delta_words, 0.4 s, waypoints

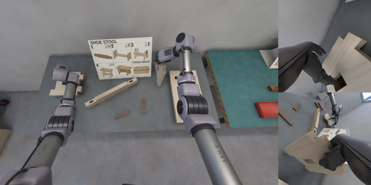R 147 630 461, -3 94 34, -100 0 -9, 18, tips 15 28 124, 22 61 126, 5 62 125, -12 61 122, -31 61 109. L -551 753 435, -53 85 -2, 3 0 -100, 88, tips 15 3 124, 25 -99 125, 5 -102 125, -16 -102 122, -39 -99 105. Base. Camera 831, 0 93 36, 100 0 0

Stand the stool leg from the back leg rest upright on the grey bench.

R up 2 away 1 close 15t502532487i499481493m500492497r500495498l497499500 L down 29 tipaway 0 close 25t500494500i500508500m500508500r500508500l501504502
